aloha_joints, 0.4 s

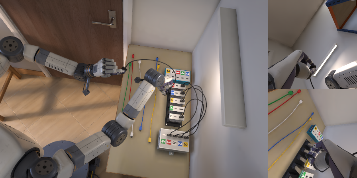R joints 56 20 -6 58 2 -86 -32, 703 -443 949, -18 -51 -84, 94 17 -31, 3, tips 15 39 123, 24 57 125, 6 57 125, -10 43 56, -22 42 51. L joints 91 5 -108 81 98 51 -24, 574 -243 1197, 51 -86 -3, 23 17 -96, 0, tips 15 -41 124, 16 -59 125, 7 -45 63, -10 -43 56, -22 -42 51. Torso joints 702. Base. Camera 207 -480 2000, 37 17 -91, 50 -86 4
[1.589, 0.096, -1.886, 1.411, 1.708, 0.894, -0.424, 0.00, 0.015, -0.041, 0.124, 0.016, -0.059, 0.125, 0.007, -0.045, 0.063, -0.010, -0.043, 0.056, -0.022, -0.042, 0.051, 0.980, 0.341, -0.107, 1.008, 0.035, -1.507, -0.565, 0.04, 0.015, 0.039, 0.123, 0.024, 0.057, 0.125, 0.006, 0.057, 0.125, -0.010, 0.043, 0.056, -0.022, 0.042, 0.051, 0.702, 0.000, 0.000, 0.000]

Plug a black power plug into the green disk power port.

[1.581, 0.056, -1.988, 1.336, 1.484, 0.957, -0.507, 0.00, 0.016, -0.048, 0.121, 0.017, -0.051, 0.122, 0.007, -0.045, 0.063, -0.011, -0.043, 0.056, -0.021, -0.041, 0.052, 1.011, 0.452, 0.014, 1.014, 0.312, -1.543, -0.910, 0.00, 0.018, 0.062, 0.113, 0.022, 0.045, 0.120, 0.005, 0.045, 0.118, -0.010, 0.044, 0.056, -0.021, 0.041, 0.052, 0.702, 0.000, 0.000, 0.000]
